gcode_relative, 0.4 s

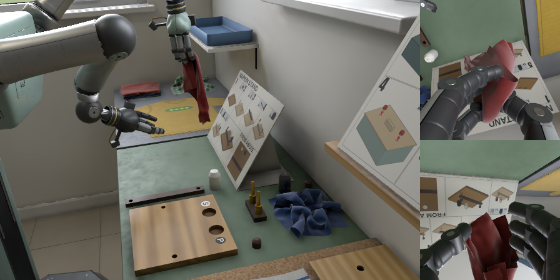R 456 93 165, 74 45 -50, -52 85 0, 44, tips 0 -31 145, 23 30 147, 0 30 146, -23 30 147. L 578 172 372, 11 7 -99, 22 97 9, 0, tips 0 5 144, 23 5 144, 0 -11 149, -23 4 144. Base. Camera 561 -1077 662, 6 90 -43, 99 -9 -6

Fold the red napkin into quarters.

T1 G91 G1 X-5.1 Y5.0 Z-3.1 A0.4 B-0.1 C2.9 S44.3
T2 G91 G1 X1.5 Y-13.4 Z1.7 A-4.9 B2.5 C32.1 S0.4
